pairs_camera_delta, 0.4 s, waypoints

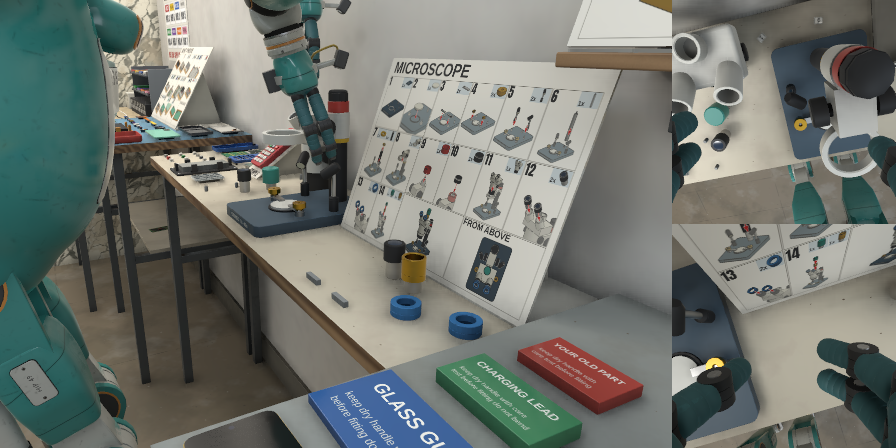R -27 -118 836, 28 88 38, 24 32 -92, 44, tips 0 -31 145, 12 30 146, -12 30 147. L -53 -293 1031, 0 95 31, 22 30 -93, 114, tips 0 66 145, 12 -65 147, -12 -65 147. Base. Camera 305, 0 -95 -31

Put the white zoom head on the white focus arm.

R: position x=+48 y=+44 z=-46 rotation rx=+0.9 ry=+41.9 rz=+21.0 grip=+1 thumb thumb_x=+0 thumb_y=+0 thumb_z=+0 index index_x=+0 index_y=+0 index_z=+0 middle middle_x=+0 middle_y=+0 middle_z=+0 | L: position x=-23 y=-8 z=+21 rotation rx=+0.1 ry=-44.0 rz=-14.2 grip=+1 thumb thumb_x=+0 thumb_y=+0 thumb_z=+0 index index_x=+0 index_y=+1 index_z=+0 middle middle_x=+0 middle_y=+1 middle_z=+0
